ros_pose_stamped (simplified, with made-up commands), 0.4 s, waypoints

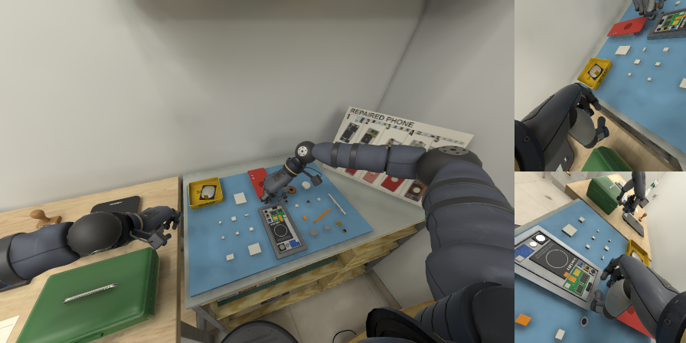R 502 -180 933, -1 0 -100, -7 100 0, 11, tips 18 28 107, 17 66 108, 6 43 74, -10 40 66, -21 39 60. L 440 168 969, 0 0 -100, -90 43 0, 6, tips 18 -32 106, 18 -61 108, 7 -43 74, -10 -40 66, -21 -39 59. Base. Camera 131 -20 1458, 71 -18 -68, -24 -97 0
right_pose: {position: {x: 0.5024, y: -0.1800, z: 0.9326}, orientation: {x: 0.036, y: -0.999, z: 0.000, w: 0.004}}
right_gripper: {position: 0.0115}
right_thumb: {thumb_x: 0.0176, thumb_y: 0.0281, thumb_z: 0.1066}
right_index: {index_x: 0.0174, index_y: 0.0658, index_z: 0.1078}
right_middle: {middle_x: 0.0064, middle_y: 0.0433, middle_z: 0.0745}
right_ring: {ring_x: -0.0101, ring_y: 0.0401, ring_z: 0.0663}
right_little: {little_x: -0.0213, little_y: 0.0391, little_z: 0.0598}
left_pose: {position: {x: 0.4396, y: 0.1677, z: 0.9688}, orientation: {x: -0.532, y: 0.847, z: -0.001, w: 0.001}}
left_gripper: {position: 0.0055}
left_thumb: {thumb_x: 0.0176, thumb_y: -0.0318, thumb_z: 0.1063}
left_index: {index_x: 0.0182, index_y: -0.0614, index_z: 0.1081}
left_middle: {middle_x: 0.0066, middle_y: -0.0433, middle_z: 0.0739}
left_ring: {ring_x: -0.0101, ring_y: -0.0402, ring_z: 0.0658}
left_little: {little_x: -0.0210, little_y: -0.0389, little_z: 0.0595}
base: {forward: 0.0000, left: 0.0000, turn_left: 0.000}

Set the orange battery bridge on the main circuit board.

right_pose: {position: {x: 0.4765, y: -0.2135, z: 0.9362}, orientation: {x: 0.036, y: -0.999, z: -0.008, w: 0.002}}
right_gripper: {position: 0.0073}
right_thumb: {thumb_x: 0.0176, thumb_y: 0.0318, thumb_z: 0.1066}
right_index: {index_x: 0.0175, index_y: 0.0621, index_z: 0.1079}
right_middle: {middle_x: 0.0064, middle_y: 0.0443, middle_z: 0.0745}
right_ring: {ring_x: -0.0105, ring_y: 0.0402, ring_z: 0.0659}
right_little: {little_x: -0.0206, little_y: 0.0392, little_z: 0.0594}
left_pose: {position: {x: 0.4398, y: 0.1679, z: 0.9687}, orientation: {x: -0.532, y: 0.847, z: -0.001, w: 0.001}}
left_gripper: {position: 0.0061}
left_thumb: {thumb_x: 0.0178, thumb_y: -0.0321, thumb_z: 0.1063}
left_index: {index_x: 0.0182, index_y: -0.0613, index_z: 0.1080}
left_middle: {middle_x: 0.0065, middle_y: -0.0437, middle_z: 0.0735}
left_ring: {ring_x: -0.0102, ring_y: -0.0404, ring_z: 0.0654}
left_little: {little_x: -0.0207, little_y: -0.0388, little_z: 0.0596}
